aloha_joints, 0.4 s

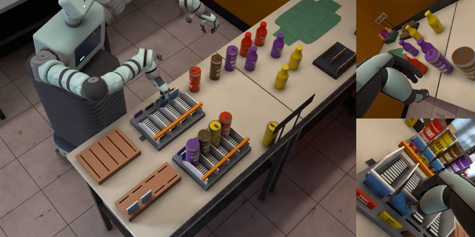R joints 114 36 -89 103 102 -106 145, 519 -3 87, -1 0 -100, 95 -30 -1, 0, tips 14 34 104, 19 46 105, 4 45 103. L joints 119 88 -92 108 107 -100 110, 551 342 213, 0 0 -100, -83 -56 0, 23, tips 13 -22 104, 20 -57 105, 5 -57 105. Torso joints 180. Base. Camera 1129 -915 1511, -29 49 -82, 86 51 0
[2.080, 1.527, -1.601, 1.885, 1.868, -1.745, 1.928, 0.28, 0.013, -0.022, 0.104, 0.020, -0.057, 0.105, 0.005, -0.057, 0.105, 1.982, 0.624, -1.557, 1.806, 1.774, -1.851, 2.535, 0.00, 0.014, 0.034, 0.104, 0.019, 0.046, 0.105, 0.004, 0.045, 0.103, 0.180, 0.000, 0.000, 0.000]

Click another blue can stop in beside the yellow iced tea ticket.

[2.080, 1.527, -1.601, 1.885, 1.868, -1.746, 1.928, 0.28, 0.012, -0.021, 0.104, 0.020, -0.057, 0.105, 0.005, -0.057, 0.105, 1.945, 0.656, -1.538, 1.849, 1.704, -1.811, 2.490, 0.00, 0.014, 0.049, 0.099, 0.018, 0.039, 0.102, 0.004, 0.039, 0.100, 0.180, 0.000, 0.000, 0.000]
